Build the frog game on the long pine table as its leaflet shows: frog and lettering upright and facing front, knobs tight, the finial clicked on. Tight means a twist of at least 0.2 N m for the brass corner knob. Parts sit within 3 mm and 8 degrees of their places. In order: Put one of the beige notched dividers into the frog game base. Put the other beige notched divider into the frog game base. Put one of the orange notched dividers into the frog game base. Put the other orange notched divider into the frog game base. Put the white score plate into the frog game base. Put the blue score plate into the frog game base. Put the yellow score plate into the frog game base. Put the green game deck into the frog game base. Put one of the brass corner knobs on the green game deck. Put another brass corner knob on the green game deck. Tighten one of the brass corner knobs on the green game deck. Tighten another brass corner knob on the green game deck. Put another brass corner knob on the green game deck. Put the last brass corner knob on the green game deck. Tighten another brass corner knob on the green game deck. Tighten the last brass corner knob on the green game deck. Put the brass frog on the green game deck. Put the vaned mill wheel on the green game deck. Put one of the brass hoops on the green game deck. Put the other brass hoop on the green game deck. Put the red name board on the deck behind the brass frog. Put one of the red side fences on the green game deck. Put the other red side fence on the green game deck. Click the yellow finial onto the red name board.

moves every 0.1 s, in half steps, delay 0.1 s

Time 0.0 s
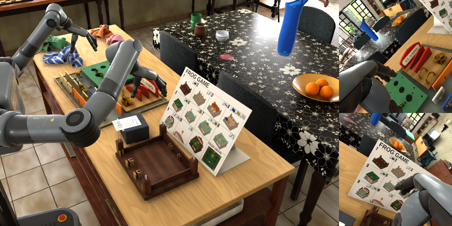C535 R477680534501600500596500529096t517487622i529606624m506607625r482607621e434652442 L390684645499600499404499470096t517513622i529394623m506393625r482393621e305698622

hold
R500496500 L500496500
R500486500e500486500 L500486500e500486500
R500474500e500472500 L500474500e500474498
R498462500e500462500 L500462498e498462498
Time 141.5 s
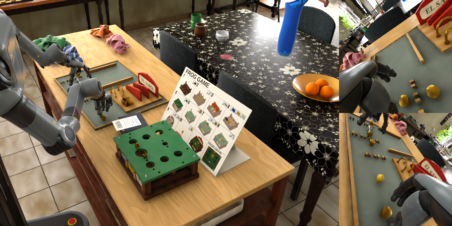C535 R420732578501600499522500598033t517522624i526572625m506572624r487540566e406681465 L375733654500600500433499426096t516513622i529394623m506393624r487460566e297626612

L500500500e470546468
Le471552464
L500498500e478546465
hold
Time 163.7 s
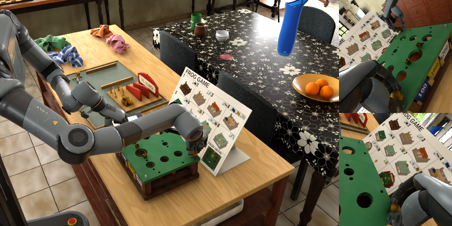C535 R521714485500600499558501582017t517532623i525564624m506564624r487540559e432654422 L446715513500600501400500508017t517470623i525436625m506436624r487460558e367678587

R502502502500590498500t503526490i499487496m500486494 L498500502500590500500t502485495m500508497
R502504502500592500500t502523492i499489497m500487495r500501499 L500500502498592502500t501487496i499509497r500499499
R502504502500598500500t502521493i499490497m500488496r500501499 L500500500498598502500m500508497
R504504502498602500500t502519493i499491497m500489496r500501499 L498500502498600502500t501484495i499510497r500499499
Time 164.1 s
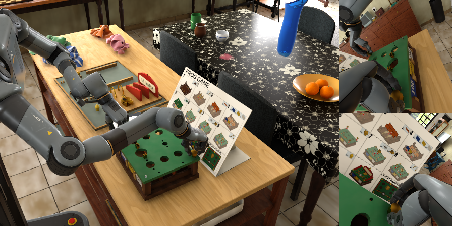C535 R521714486500600500597500525017t516531623i525564624m506564624r487541558e426663424 L445715513500600501430499571018t517470623i525436624m506436624r487458557e375663602

R504504500498600500500t502518494i499493497m500490496r500501499 L500500502500598502500t502481494i499510497m500509496r500499499
R502504500498598500500t502516495i500494498m500492497r500501499 L500502502500596502500t503480494i499511497m500510496
R504504500496600500500t502518494 L500500504500596502500
R504504500496600500500t503523492i499491497m500489495 L502500502500598502500m500510496
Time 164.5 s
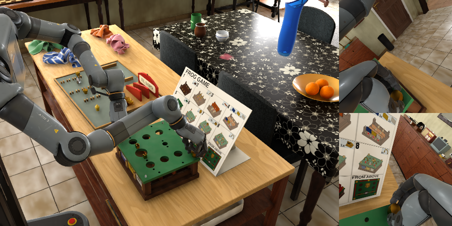C535 R521714486500600501592501460018t516530623i525564624m506564624r486543556e426668437 L445715513500600501487499599017t517470623i525436625m506436624r486457556e387649604

R504504500496602502500t503525491i499491497m500488495 L502500500500602502500
R502504500496598502500t504526490i499490497e538442612 L500500500498598502500t502482494
R500502498496560500500t505527490i499490497m500487495 L500500500498560502500t502483495i499510497m500509497
R500502498498520500500t505527489 Lt502484495i499509497m500508497
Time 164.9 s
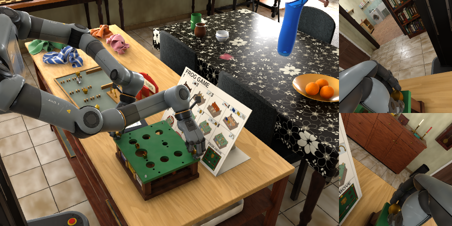C535 R522714486500600500541500409017t515530623i525563623m506564624r486543556e433659462 L446715514500600499557501582017t517470623i525436625m506436624r486457556e402644591

Rt505527490 Lt502485495
Rt505526490 L500500500502500500500t502486496i499508498
Rt505524491i499491497m500488495 Lm500507498
Rt503518494i499493498m500491496 Lt502489497i500506498m500505498
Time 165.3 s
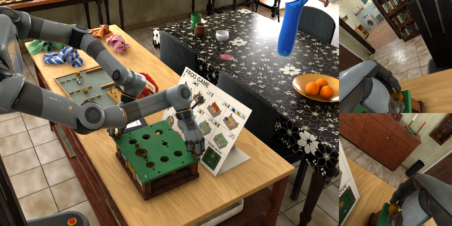C535 R522714486500600500540500408017t516530623i525563624m506564624r486543556e433659463 L446715514500600500558500581018t516470623i525436625m506437624r486457556e402644591

R500502500500498502500t501506499i500498500m500497499 L500500500500496500500t501496499i500502499m500502499
R500502500500494502500t500499500i500501500m500501500 L500500500500492500500t500501500i500499500m500499500
R500502500498490502500t500499500i500501500m500501500 L500500500500490500500t500501500
R500502500498484502500t500499500i500502500m500502500 L500500500500484500500t500501500i500498500m500498500
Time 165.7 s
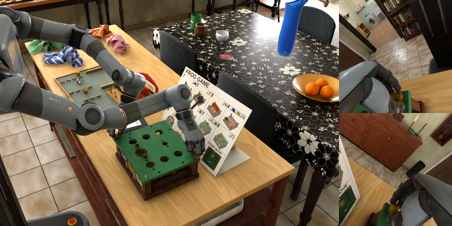C535 R522714486500600500544500410021t516528623i525565624m506566625r486543556e433659462 L446715514500600500554500584021t516472623i525435625m506435625r486457556e401644592

R498502500500468502500t500498500i500502500m500502500 L500500500500468500500t500502500i500498500m500498500
R498502500500450500500t500495500i500505500m500505500r500499502 L500500502500450500500t500505500i501494500m500494500r500501502
R498502498502426500500t500494500r500499505 L498500500500426500500r500501505
R496500498502406500500t501496500r500497506e475524394 L498500500500408498500r500503506e439514552
